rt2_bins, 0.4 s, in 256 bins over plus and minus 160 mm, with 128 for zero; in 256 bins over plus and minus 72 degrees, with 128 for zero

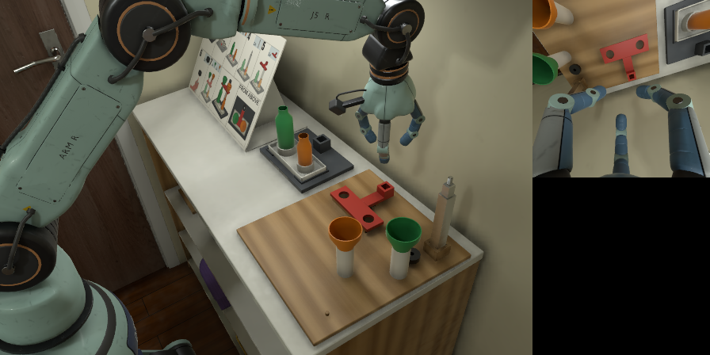R 589 -90 196, 10 5 -99, 73 67 11, 50, tips 0 -33 147, 29 16 146, -29 17 147. Base. Camera 115 -603 714, 31 70 -65, 87 -48 -11

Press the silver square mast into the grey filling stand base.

0 141 52 141 124 135 110 165 128 128 128 128 128 128 128 128 128 128 128 128
